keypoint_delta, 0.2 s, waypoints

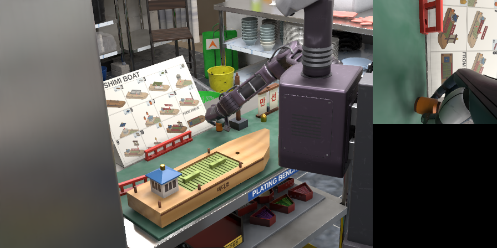R 63 815 1746, 29 76 59, -90 0 44, 12, tips 13 21 105, 12 55 106, 6 37 58, -8 34 52, -18 33 47. Base. Camera 1673, -3 42 91, 100 7 0

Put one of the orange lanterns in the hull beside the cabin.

R500476499488500505509500494t500507499i501493499m500500499r500500498l500501498 B501500500
